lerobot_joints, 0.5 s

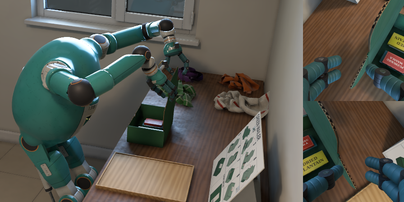R joints 104 79 -55 118 -85 71 -87, 510 -134 1084, 42 39 -82, 85 -48 21, 31, tips 0 -24 144, 12 25 145, -12 25 145. L joints 90 80 -39 119 -86 76 -89, 506 166 1080, 42 -39 -82, -84 -51 -19, 35, tips 0 27 145, 12 -25 147, -12 -26 146. Torso joints 425. Base. Camera 771 -1723 1787, -18 89 -41, 97 23 7
{"right_j1.pos": 103.9, "right_j2.pos": 79.2, "right_j3.pos": -54.9, "right_j4.pos": 118.2, "right_j5.pos": -84.7, "right_j6.pos": 70.5, "right_j7.pos": -86.7, "right_grip.pos": 25, "right_thumb_x.pos": 0.0, "right_thumb_y.pos": -23.5, "right_thumb_z.pos": 143.9, "right_index_x.pos": 11.5, "right_index_y.pos": 24.9, "right_index_z.pos": 145.4, "right_middle_x.pos": -11.5, "right_middle_y.pos": 24.8, "right_middle_z.pos": 145.2, "left_j1.pos": 90.3, "left_j2.pos": 80.0, "left_j3.pos": -39.1, "left_j4.pos": 118.7, "left_j5.pos": -85.6, "left_j6.pos": 76.4, "left_j7.pos": -88.6, "left_grip.pos": 28, "left_thumb_x.pos": 0.0, "left_thumb_y.pos": 26.8, "left_thumb_z.pos": 145.1, "left_index_x.pos": 11.5, "left_index_y.pos": -25.4, "left_index_z.pos": 146.6, "left_middle_x.pos": -11.5, "left_middle_y.pos": -25.9, "left_middle_z.pos": 146.3, "t1.pos": 425.2, "forward.pos": 0.0, "left.pos": 0.0, "turn_left.pos": 0.0}

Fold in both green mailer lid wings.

{"right_j1.pos": 98.5, "right_j2.pos": 77.3, "right_j3.pos": -57.2, "right_j4.pos": 121.4, "right_j5.pos": -92.0, "right_j6.pos": 65.9, "right_j7.pos": -80.6, "right_grip.pos": 28, "right_thumb_x.pos": 0.0, "right_thumb_y.pos": -26.7, "right_thumb_z.pos": 145.7, "right_index_x.pos": 11.5, "right_index_y.pos": 26.2, "right_index_z.pos": 147.1, "right_middle_x.pos": -11.5, "right_middle_y.pos": 26.0, "right_middle_z.pos": 147.1, "left_j1.pos": 84.7, "left_j2.pos": 78.2, "left_j3.pos": -41.6, "left_j4.pos": 122.3, "left_j5.pos": -92.7, "left_j6.pos": 71.5, "left_j7.pos": -83.0, "left_grip.pos": 28, "left_thumb_x.pos": 0.0, "left_thumb_y.pos": 27.1, "left_thumb_z.pos": 145.2, "left_index_x.pos": 11.5, "left_index_y.pos": -25.8, "left_index_z.pos": 146.6, "left_middle_x.pos": -11.5, "left_middle_y.pos": -26.2, "left_middle_z.pos": 146.4, "t1.pos": 425.2, "forward.pos": 0.1, "left.pos": 0.0, "turn_left.pos": 0.0}
